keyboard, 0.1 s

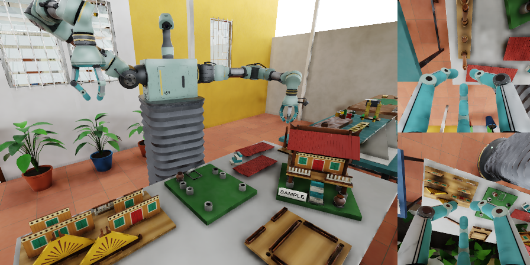R -342 89 645, 0 100 0, 90 0 43, 29, tips 0 -23 147, 20 11 147, -20 11 147. L 529 326 1130, 0 100 0, -38 0 -92, 27, tips 0 22 146, 18 -10 146, -19 -11 147. Base. Camera 530, -1 33 94, 100 2 0

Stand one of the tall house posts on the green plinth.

L> f1
